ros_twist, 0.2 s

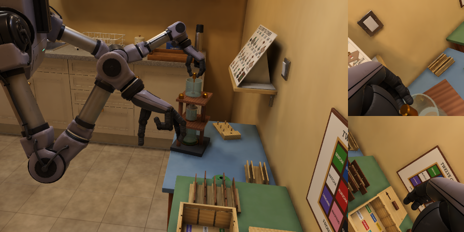R 430 -367 415, 7 -30 -95, 100 -4 8, 90, tips 15 -5 124, 25 99 125, 5 99 125, -11 40 66, -27 38 59. L 714 297 398, 0 1 -100, -88 48 1, 18, tips 15 -30 124, 22 -64 125, 5 -63 125, -11 -40 64, -27 -37 58. Base. Camera 300 -1056 792, 21 89 -40, 98 -21 5

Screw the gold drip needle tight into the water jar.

right_twist: {linear: {x: 0.000, y: 0.000, z: 0.000}, angular: {x: 0.00, y: 0.00, z: 0.00}}
right_gripper: {position: 0.090}
right_thumb: {thumb_x: 0.000, thumb_y: 0.000, thumb_z: 0.000}
right_index: {index_x: 0.000, index_y: 0.000, index_z: 0.000}
right_middle: {middle_x: 0.000, middle_y: 0.000, middle_z: 0.000}
right_ring: {ring_x: 0.000, ring_y: 0.000, ring_z: 0.000}
right_little: {little_x: 0.000, little_y: 0.000, little_z: 0.000}
left_twist: {linear: {x: 0.003, y: -0.002, z: 0.004}, angular: {x: 0.00, y: 0.01, z: 1.92}}
left_gripper: {position: 0.018}
left_thumb: {thumb_x: 0.000, thumb_y: 0.001, thumb_z: 0.005}
left_index: {index_x: 0.000, index_y: 0.000, index_z: 0.000}
left_middle: {middle_x: 0.000, middle_y: 0.000, middle_z: 0.005}
left_ring: {ring_x: 0.000, ring_y: 0.000, ring_z: 0.000}
left_little: {little_x: 0.000, little_y: 0.000, little_z: 0.000}
cmd_vel: {linear: {x: 0.000, y: 0.000}, angular: {z: 0.00}}
